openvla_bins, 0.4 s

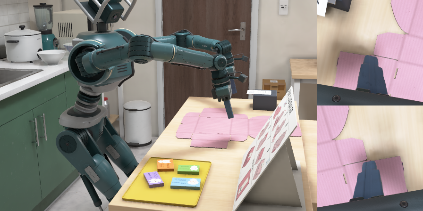R 273 36 1687, 28 94 21, -21 28 -94, 0. L 352 -69 2059, 28 94 21, -20 27 -94, 0. Base. Camera 609, -2 -96 -27

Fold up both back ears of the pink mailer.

143 188 141 128 128 128 0 143 186 142 128 128 128 1 128 128 128
